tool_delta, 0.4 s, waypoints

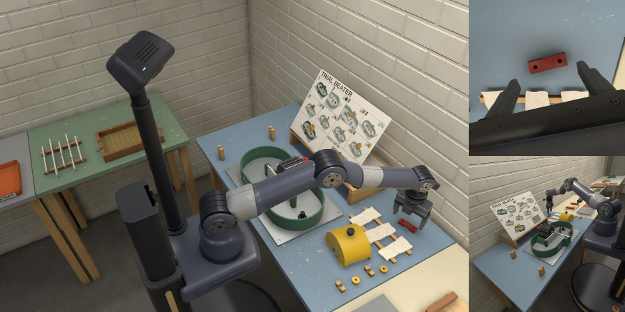R 551 1154 882, 7 100 6, 67 -1 -74, 90. Base. Camera 1212, -5 67 74, 100 7 0

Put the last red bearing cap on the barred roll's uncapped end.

R506503537501501503500 B500500500
